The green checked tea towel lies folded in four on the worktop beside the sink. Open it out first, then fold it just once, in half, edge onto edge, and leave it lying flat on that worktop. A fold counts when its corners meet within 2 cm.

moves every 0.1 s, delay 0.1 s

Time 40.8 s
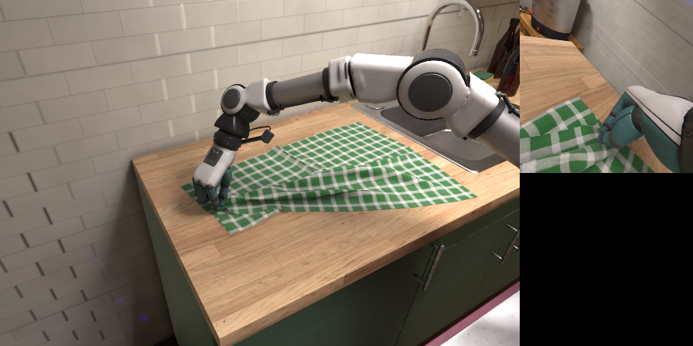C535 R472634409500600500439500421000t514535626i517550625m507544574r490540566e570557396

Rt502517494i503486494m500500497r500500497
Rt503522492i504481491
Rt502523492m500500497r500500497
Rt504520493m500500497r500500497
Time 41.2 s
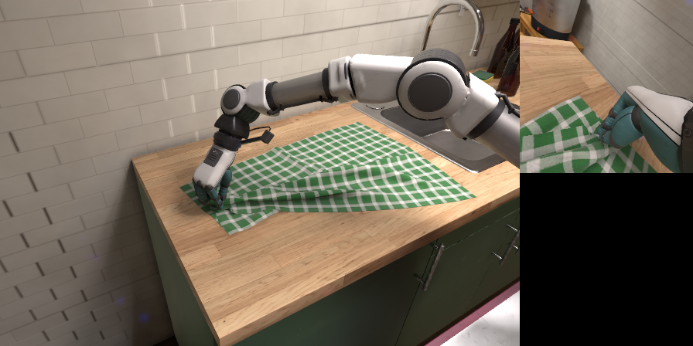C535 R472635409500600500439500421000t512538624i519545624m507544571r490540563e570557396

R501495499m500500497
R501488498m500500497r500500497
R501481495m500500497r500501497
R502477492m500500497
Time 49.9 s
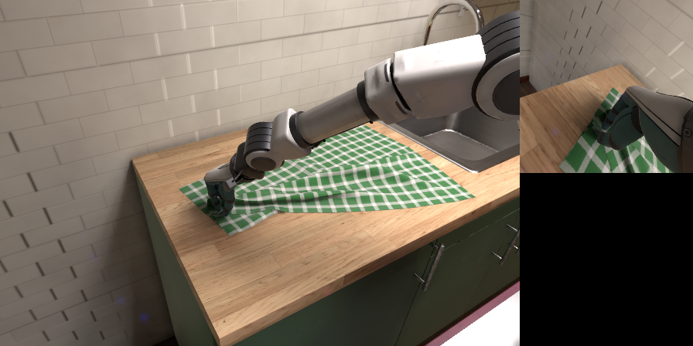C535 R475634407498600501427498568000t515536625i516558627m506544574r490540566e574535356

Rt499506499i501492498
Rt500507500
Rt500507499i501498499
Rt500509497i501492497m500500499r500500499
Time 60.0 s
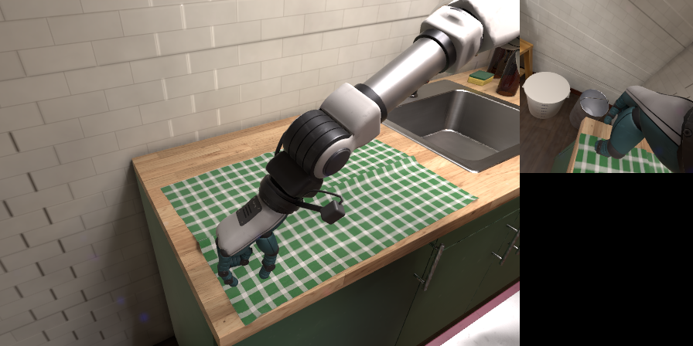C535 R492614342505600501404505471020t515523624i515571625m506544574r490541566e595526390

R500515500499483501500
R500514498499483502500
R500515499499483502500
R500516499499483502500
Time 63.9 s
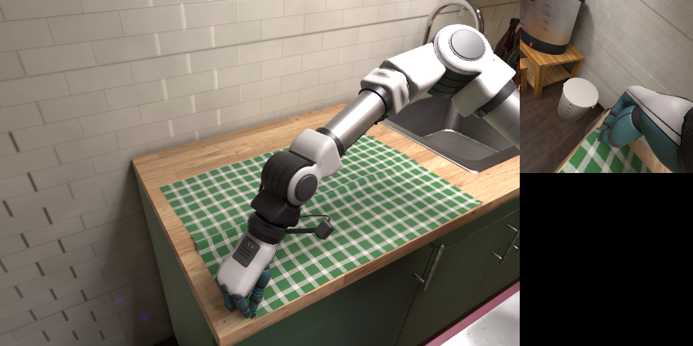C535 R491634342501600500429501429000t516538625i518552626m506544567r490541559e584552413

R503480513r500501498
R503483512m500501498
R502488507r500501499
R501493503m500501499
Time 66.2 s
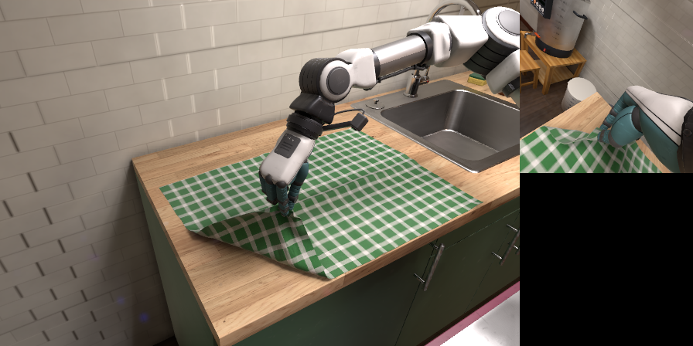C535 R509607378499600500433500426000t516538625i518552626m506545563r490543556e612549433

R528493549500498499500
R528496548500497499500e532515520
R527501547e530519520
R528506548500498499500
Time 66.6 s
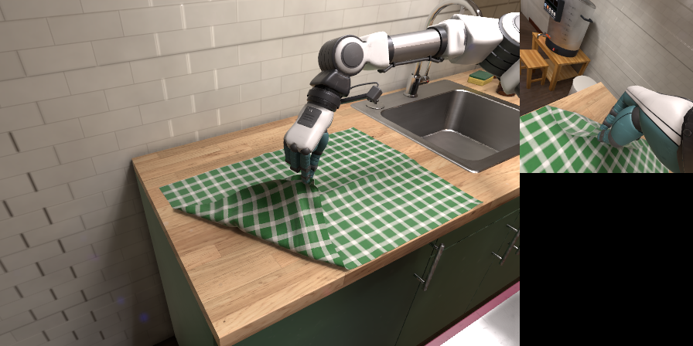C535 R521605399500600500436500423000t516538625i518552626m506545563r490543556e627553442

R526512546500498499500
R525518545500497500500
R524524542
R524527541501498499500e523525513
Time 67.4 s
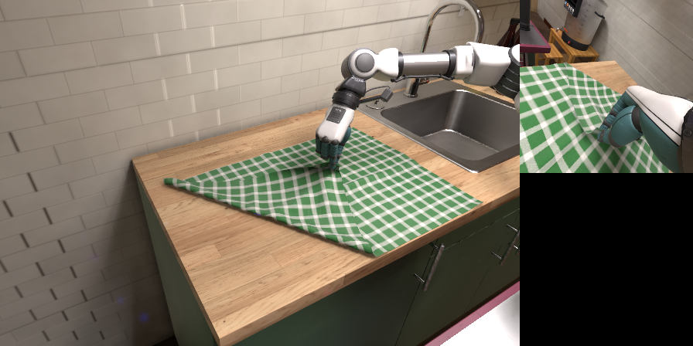C535 R542623436500600500440500420000t516538625i518552626m506545563r490543556e649571454

R542519527503507498500e543506500
R547514517503511497500
R553508508503513497500
R555502499503513497500
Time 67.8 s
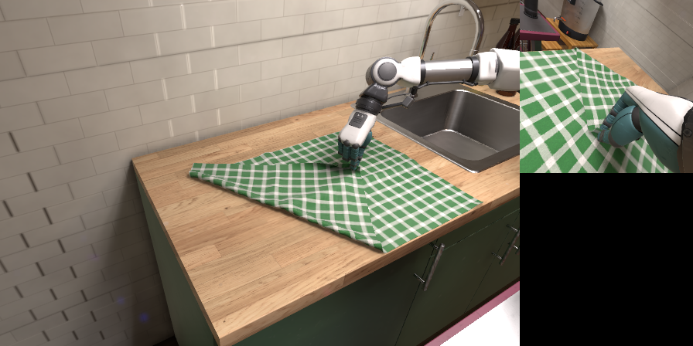C535 R561631446503600503431504428000t516538625i518552626m506545563r490543556e666574454

R553493491503512496500e553477476
R551485486503512496500e550473471
R547478481503512496500e546470467
R545472477502511497500e544467461
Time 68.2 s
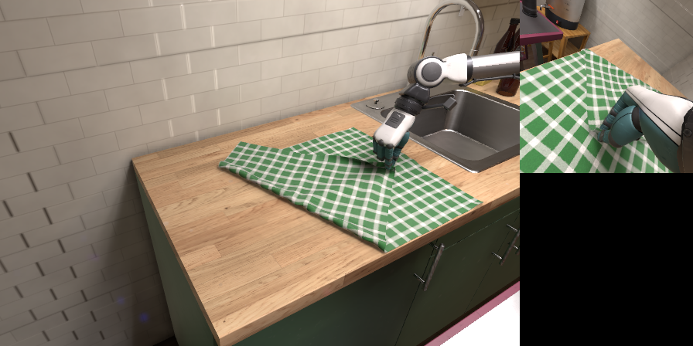C535 R583628443508599506420510441000t516538625i518552626m506545563r490543556e689564445

R540469474501511497500e539468459
R538469472501511496500e535470456
R538471468501511496500e534472453
R536476466501511496500e532476452
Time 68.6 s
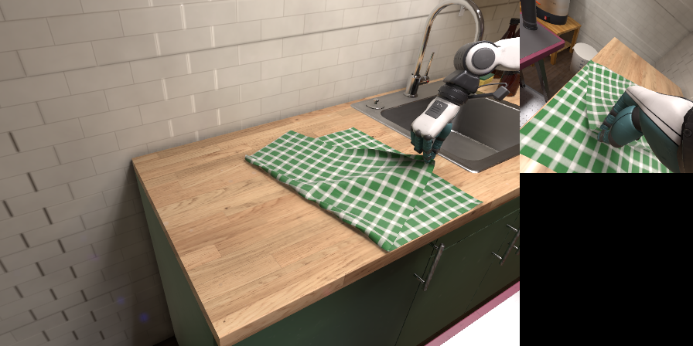C535 R600616432514599507412516455000t516538625i518552626m506545563r490543556e706550427

R535483462500512495500e530480451
R532491462499511495500e526485454
R525497469498509496500e520490464
R517498478498507497500e513495476
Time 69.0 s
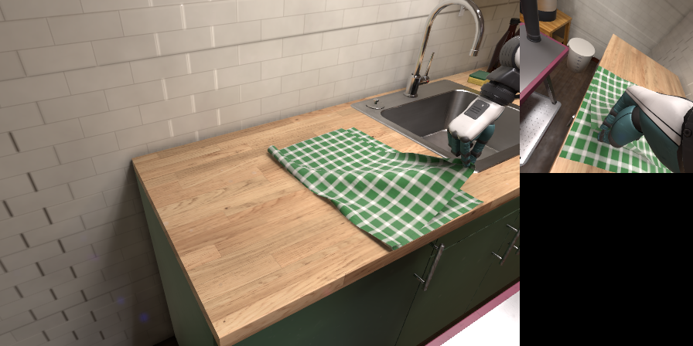C535 R615610418520598505407521470000t516538625i518552626m506545563r490543556e719542407

R508499488
R503499495
hold
hold
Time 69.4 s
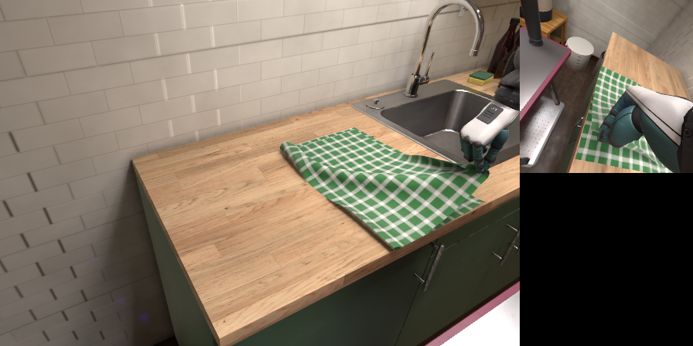C535 R618611414522597502406522474000t516538625i518552626m506545563r490543556e723540400

R499498499
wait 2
R499498498
hold
R499498499
hold
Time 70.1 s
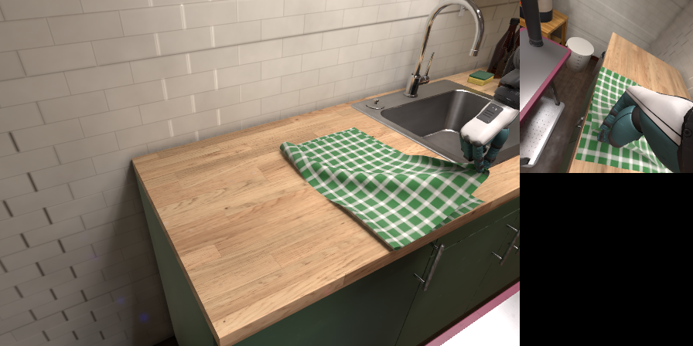C535 R618610414523597502406522474000t516538625i518552626m506545563r490543556e722540400

hold
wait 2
R502509501498500499500
R504520504495500498500
R507530506493500498500
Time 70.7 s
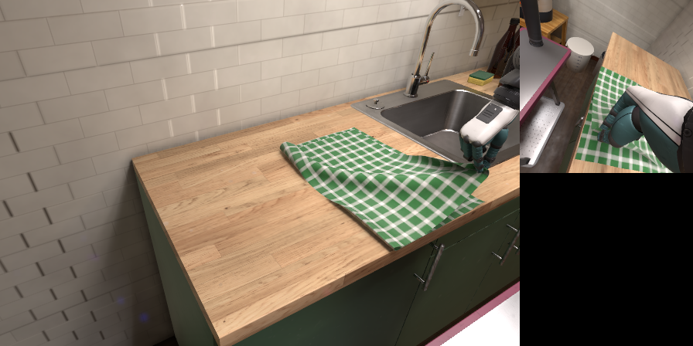C535 R618612414523597501406523473000t516538625i518552626m506545563r490543556e722541401

R507533507492500498500
R506531505493500498500
R504526503495500499500
R503522501496500499500
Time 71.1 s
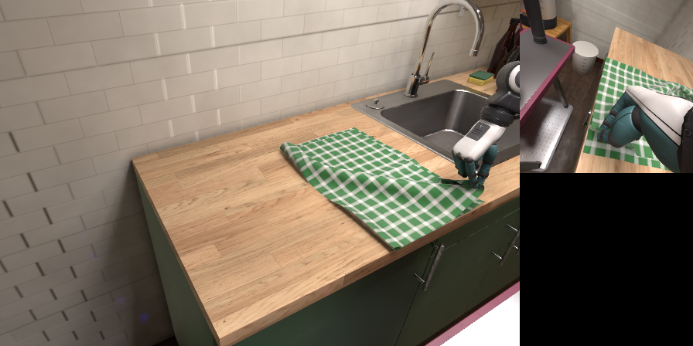C535 R621625417526596490407522471000t516538625i518552626m506545563r490543556e721546409

R502518500497500499500
R500510500
R500502499
hold
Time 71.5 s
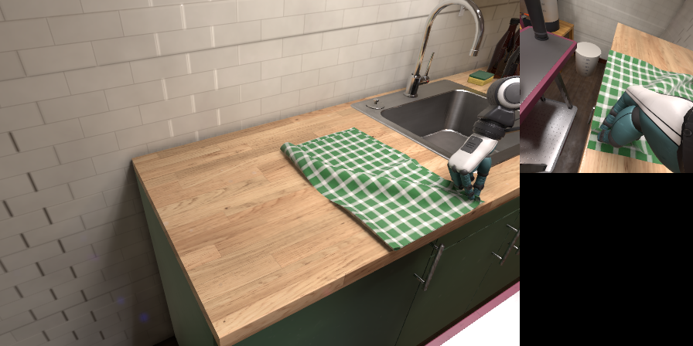C535 R622633417527595486407522470000t516538625i518552626m506545563r490543556e721550413

hold
Ri502481492
Rt501514495i501487495m500500502r500499502
Rt500503498i499500499m500500506r500498506
Rt500495499i498511500m500497509r500499507
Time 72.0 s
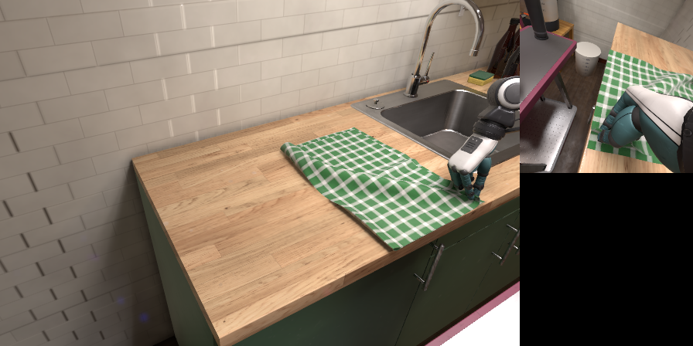C535 R622633417527595486407522470000t515537625i517551626m506545564r490542557e721550413

Rt500494499m500498508r500500506
Ri498510500m500500502r500499505
Ri499504500m500500502
Rt500499500i500501500m500501502
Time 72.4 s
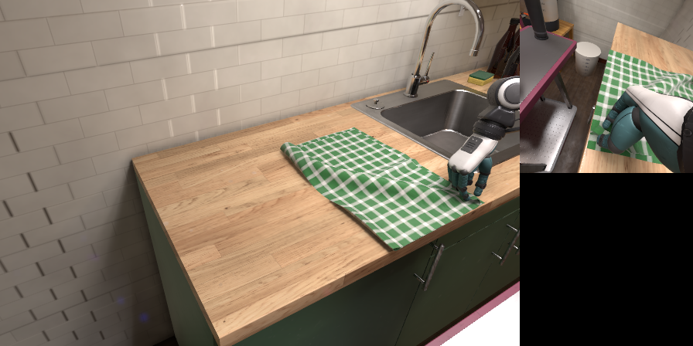C535 R622633417527595486407522470006t515532624i515562625m506543572r490541565e721550413

hold
Rt500501500
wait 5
R500500498
hold
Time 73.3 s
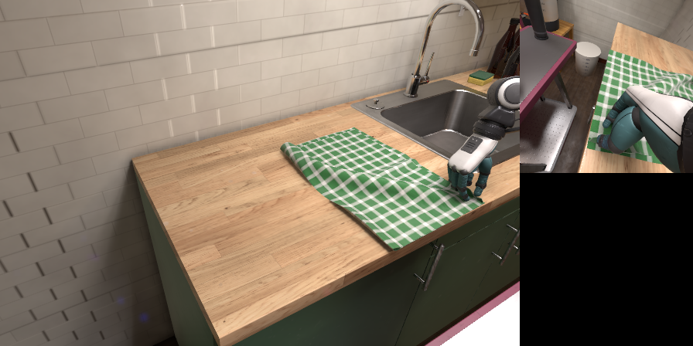C535 R622633417527595486407522470006t515532624i516562625m506544574r490540566e721550413

hold
hold
R508499501t500490501i500509500
R518499503
R524498504t500492500
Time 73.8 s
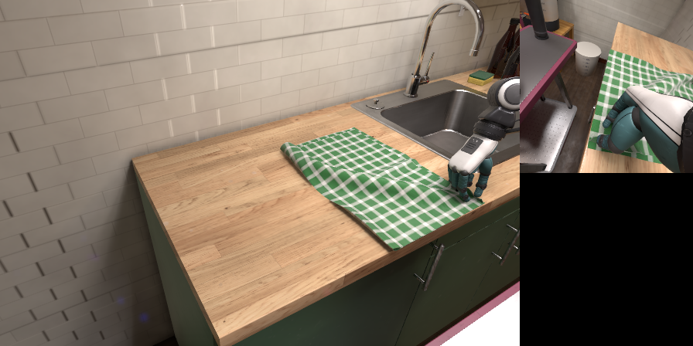C535 R623633417527595486407522470008t515531624i516564626m506544574r490540566e722550413

R523495503500500500500i499503500
R518482503e516504482
R508468503501501500500e509497484
R490462510504503501500
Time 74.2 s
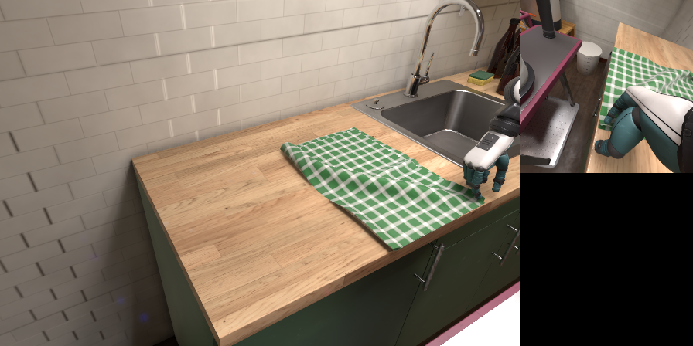C535 R632630419526595486407521470020t515523624i515571625m506544574r490540566e729553405

R473462518507505502500
R462467523509506502500
R458470525510507502500
R456476526509506503500
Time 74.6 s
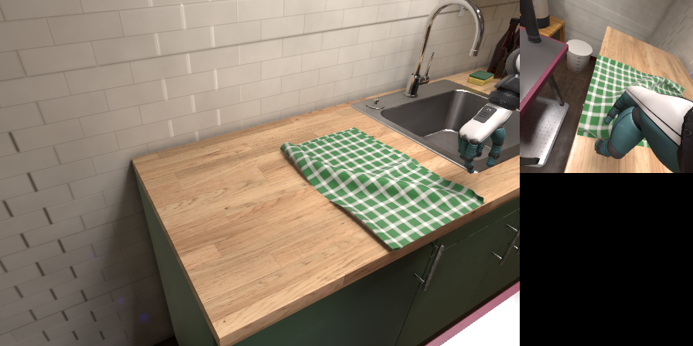C535 R624616427524597493405522478020t515523624i515571625m506544574r490540566e724545404

R453481526507504503500
R451487526505503503500
R451493525503502504500
R449498525502500504500e462503534
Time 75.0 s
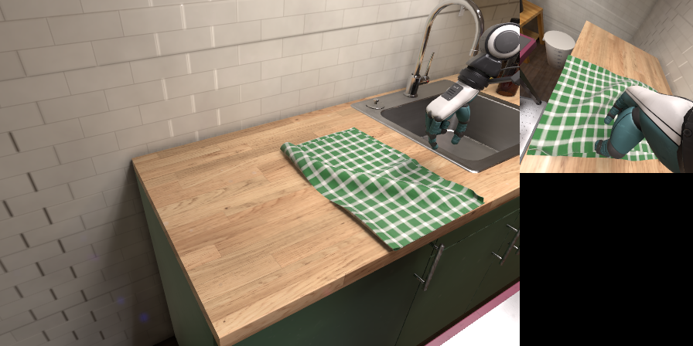C535 R605608438520598501403520486020t515523624i515571625m506544574r490540566e708536411

R449501525501499504500
R448502524500499504500
R450502524500499504500
R450502524500499504500
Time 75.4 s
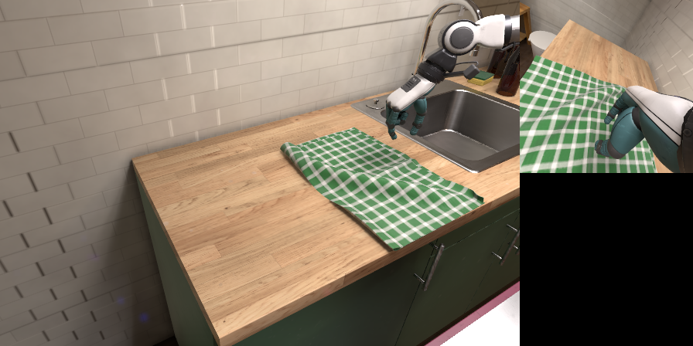C535 R583608449515599502402515486020t515523624i515571625m506544574r490540566e691538426

R450502524500500504500
R451503524500500504500e459519527
R455502522500499503500e463520524
R463502517500499503500e469517518
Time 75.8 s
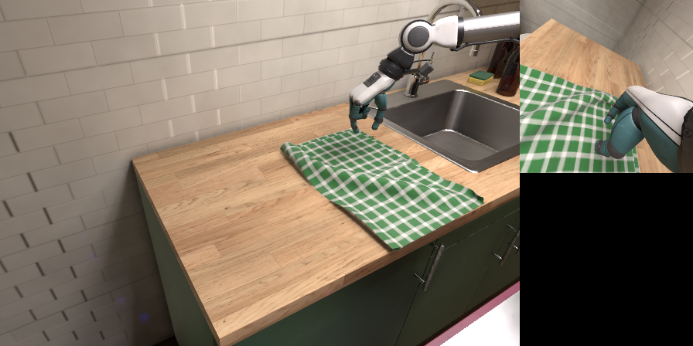C535 R563610459510600501402510485020t515523624i515571625m506544574r490540566e674544437

R475500511e478511511
R489499505
R495499501
hold
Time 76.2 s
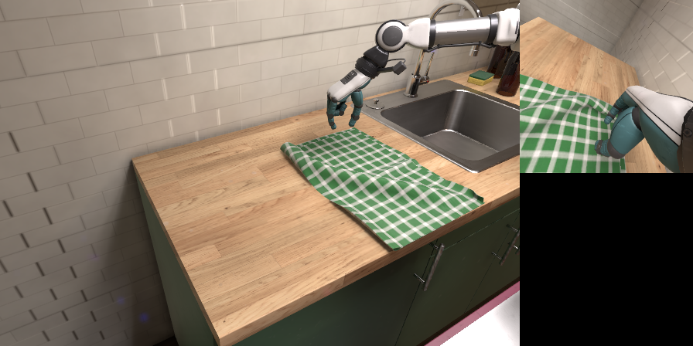C535 R551611465508600501402508484020t515523624i515571625m506544574r490540566e664549442

hold
R496507504500500501500
R490516511500501502500
R484527519500502504500
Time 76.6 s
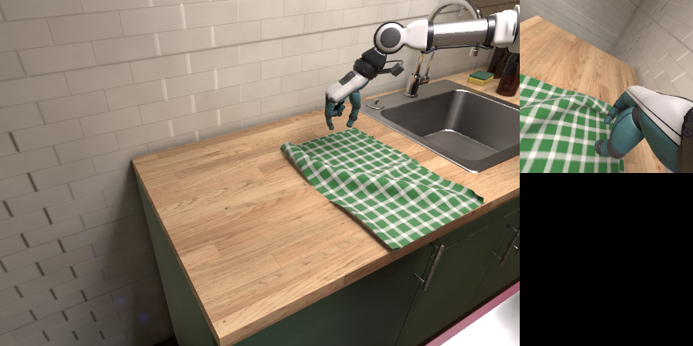C535 R550613467506600501401506484020t515523624i515571626m506544574r490540566e663550443

R481531522500502504500
R479534520500502504500
R477529513500502503500
R474523503e478520510
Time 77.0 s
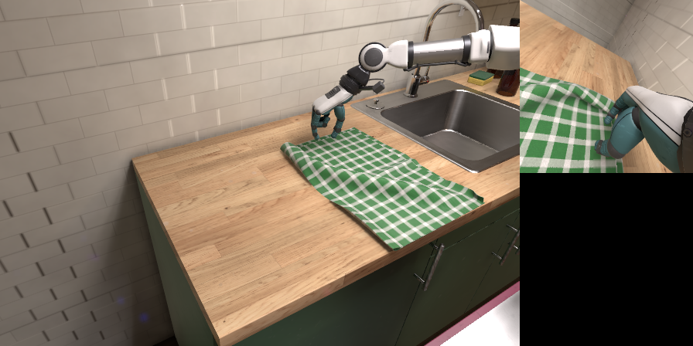C535 R542626475501600500401501487020t515523624i515571626m506544574r490540566e657559449

R473516494
R473507489
R476501488
R477499487
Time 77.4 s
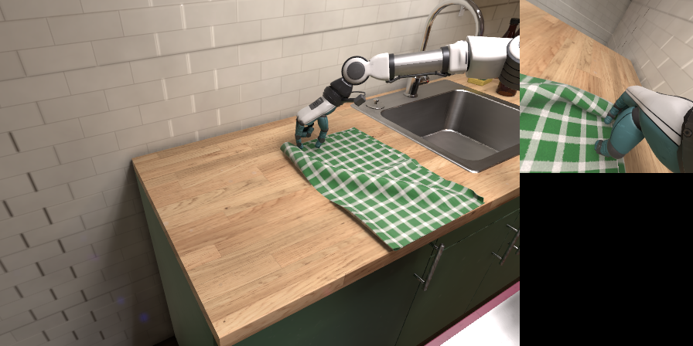C535 R531632474501600500401500488020t515523624i515571625m506544574r490540566e648565451

R477499487
R476499487
R477499487
R477498487
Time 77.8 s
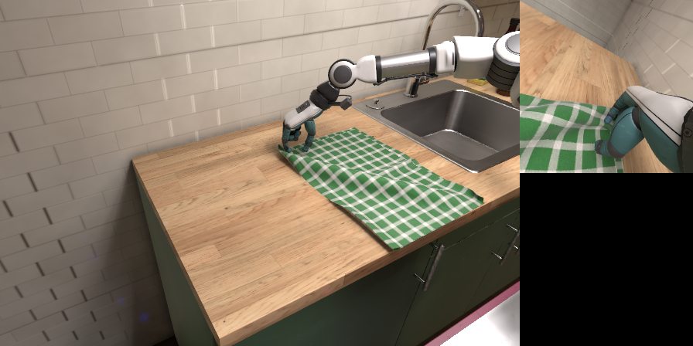C535 R521633469501600500401500488020t515523624i515571625m506544574r490540566e639564450

R477498487
R476498487e480504498
R478494488
R485481490
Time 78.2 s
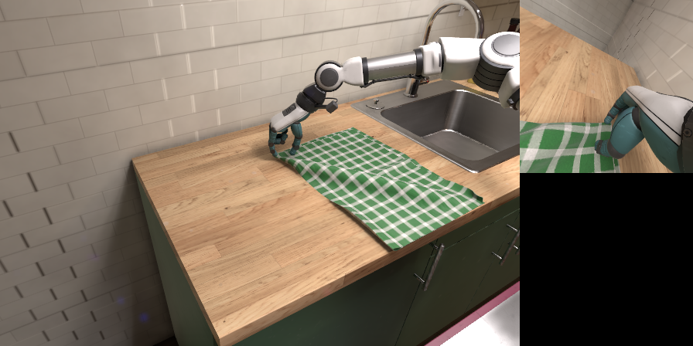C535 R512632464500600500401500488020t515523624i515571626m506544574r490540566e631564449

R496467494
R512460498
R528463502
R541469505
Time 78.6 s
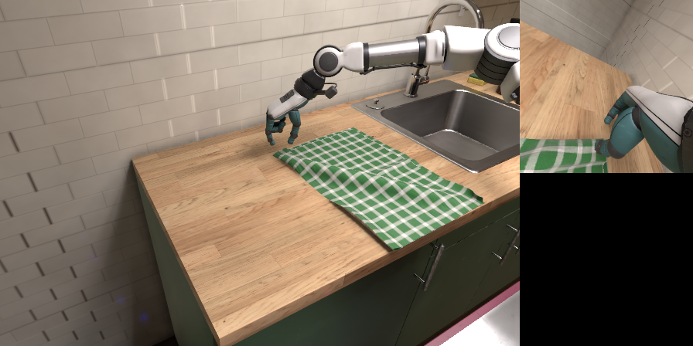C535 R513620462500600500401500488020t515523624i515571626m506544574r490540566e630559446

R544477506e543489501
R537484506
R526489504
R513494501
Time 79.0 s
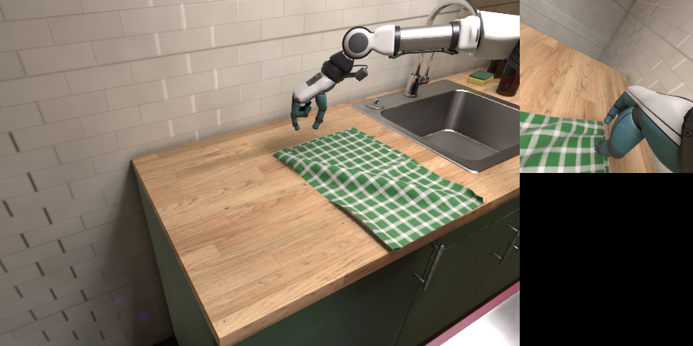C535 R529611465500600500401500488020t515523624i515571626m506544574r490540566e646553445

R504497499
hold
hold
R504500489500501500500t500494500i500505500
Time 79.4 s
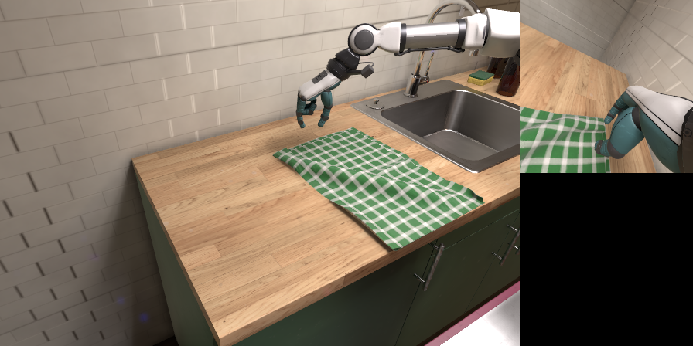C535 R531610465500600500401500488020t515523624i515571626m506544574r490540566e649552445

R509502479500502500500t500482500i500517500
R515503467500504500500i500517500
R519505459500505500500t500488500
R522505453500505500500t500495500
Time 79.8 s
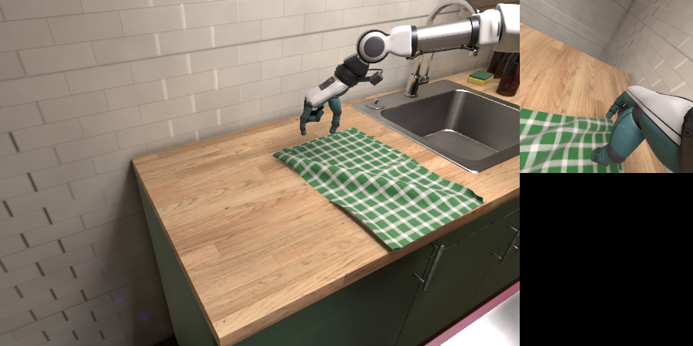C535 R536612456500600500400500492043t515507624i515587626m506544574r490540566e653547442

R522506452500506500500e518467472
R522506452500506500500
R523506452500506500500
R524510452500506500500
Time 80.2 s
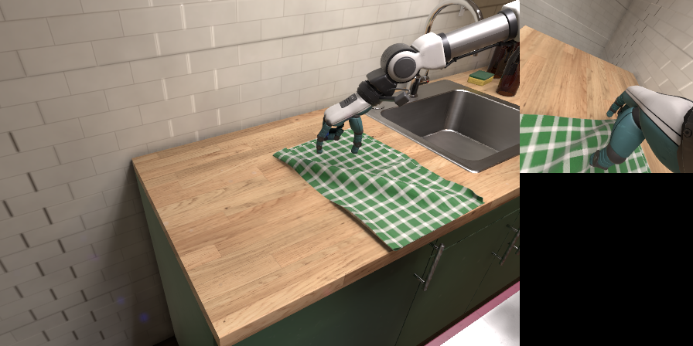C535 R545615437500600500400500500047t515504624i515589626m506544574r490540566e661532429

R525515455500506500500
R525520460500505500500
R524522467499505499500
R519519476499504499500
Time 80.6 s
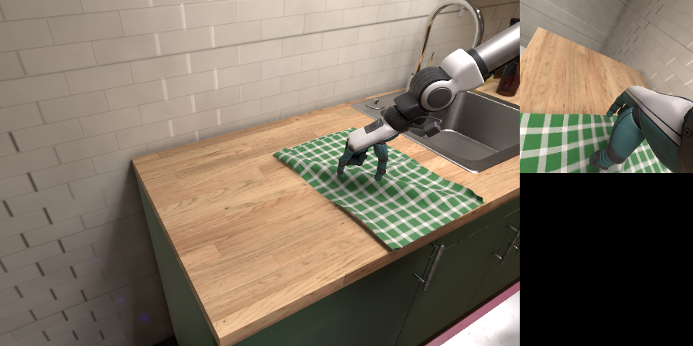C535 R555622419499600500400499509048t515504624i515589626m506544574r490540566e661517410

R513513483500503500500
R506506491
hold
hold
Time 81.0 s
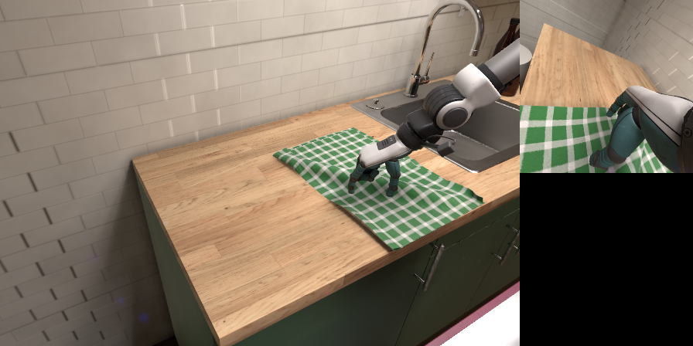C535 R560627414500600500401500512048t515504624i515589626m506544574r490540566e657511400

R500499499
R500500500
R501507506500499500500
R501513513
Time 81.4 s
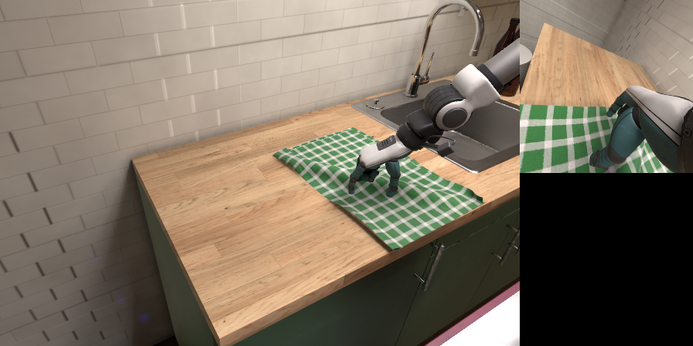C535 R560628414500600500401500512048t515504624i515589626m506544574r490540566e657511401

R502514520500499500500
R503510525
R505505529500499500500
R504501531
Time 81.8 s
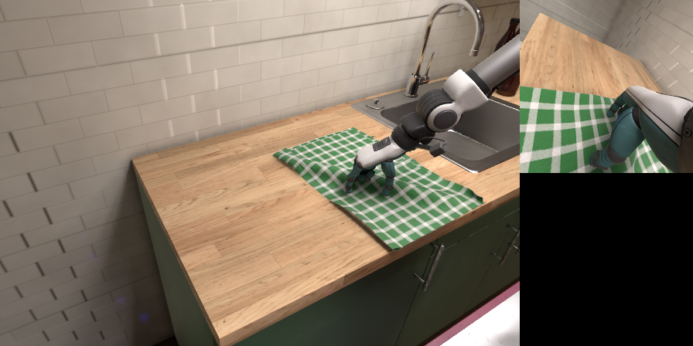C535 R561633423500600500401500511048t515504624i515589626m506544574r490540566e657516409

R504499532
R504498532
R504498531
R503498532e520526524
